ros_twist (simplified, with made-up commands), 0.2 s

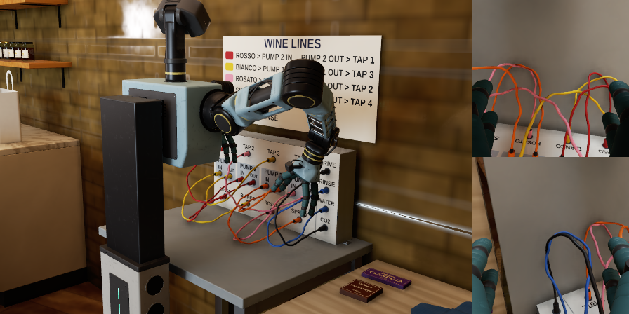R 252 -292 210, -12 37 -92, 7 93 37, 112, tips 18 -66 131, 19 65 131, -19 65 131, -19 -65 131. L 254 53 281, -12 -3 -99, -13 99 -1, 112, tips 19 66 131, 19 -65 131, -19 -66 131, -19 65 131. Base. Camera -906 -1302 663, 66 72 -21, 74 -68 1

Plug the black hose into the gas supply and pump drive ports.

right_twist: {linear: {x: -0.097, y: -0.010, z: 0.004}, angular: {x: -0.43, y: 0.51, z: -0.01}}
right_gripper: {position: 0.112}
right_thumb: {thumb_x: 0.000, thumb_y: 0.000, thumb_z: 0.000}
right_index: {index_x: 0.000, index_y: 0.000, index_z: 0.000}
right_middle: {middle_x: 0.000, middle_y: 0.000, middle_z: 0.000}
right_ring: {ring_x: 0.000, ring_y: 0.000, ring_z: 0.000}
left_twist: {linear: {x: -0.091, y: 0.212, z: -0.017}, angular: {x: 0.44, y: 0.50, z: 0.22}}
left_gripper: {position: 0.112}
left_thumb: {thumb_x: 0.000, thumb_y: 0.000, thumb_z: 0.000}
left_index: {index_x: 0.000, index_y: 0.000, index_z: 0.000}
left_middle: {middle_x: 0.000, middle_y: 0.000, middle_z: 0.000}
left_ring: {ring_x: 0.000, ring_y: 0.000, ring_z: 0.000}
cmd_vel: {linear: {x: 0.000, y: 0.000}, angular: {z: 0.00}}
